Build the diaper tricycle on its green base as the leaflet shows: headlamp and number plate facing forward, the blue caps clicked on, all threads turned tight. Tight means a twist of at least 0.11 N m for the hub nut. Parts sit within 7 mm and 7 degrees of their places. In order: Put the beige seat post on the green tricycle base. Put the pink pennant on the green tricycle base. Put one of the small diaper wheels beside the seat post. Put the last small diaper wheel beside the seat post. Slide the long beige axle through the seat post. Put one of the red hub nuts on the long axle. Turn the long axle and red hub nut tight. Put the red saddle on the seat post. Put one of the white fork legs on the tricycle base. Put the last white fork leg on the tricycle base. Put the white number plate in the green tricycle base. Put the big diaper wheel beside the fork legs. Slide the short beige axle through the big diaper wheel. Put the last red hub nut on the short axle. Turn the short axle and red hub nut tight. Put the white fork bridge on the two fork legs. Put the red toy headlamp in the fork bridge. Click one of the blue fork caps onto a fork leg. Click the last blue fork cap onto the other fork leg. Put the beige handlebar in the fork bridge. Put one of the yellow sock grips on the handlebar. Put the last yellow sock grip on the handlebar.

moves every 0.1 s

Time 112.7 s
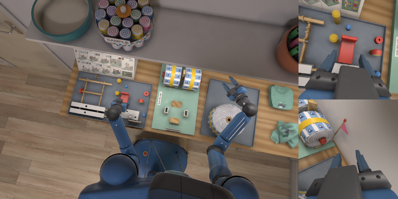C578 R622773340473543586549429551046e601787231 L458811315511586550598498481072e476795219

L496508500500500502500
hold
hold
hold
L501507503
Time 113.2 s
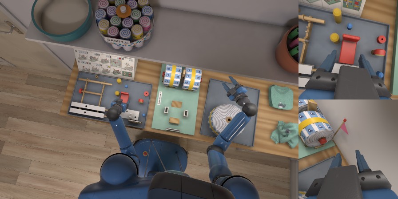C578 R622773340473543586549429551046e601787231 L457813316510586550598499482072e476795218

L501515507499501500500
L502519510
L502518510
L502513507
L501507504501500500460
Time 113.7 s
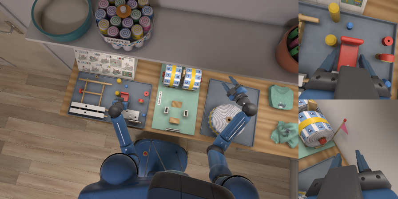C578 R622773341473543586549430551046e601787231 L458821320510587549598499481072e475795219

L500502501500500500460
L500500500500500500460
R500500500 L500499500500500500460
L500500500500500500460
L500500500500500500490
L500499500500500500490
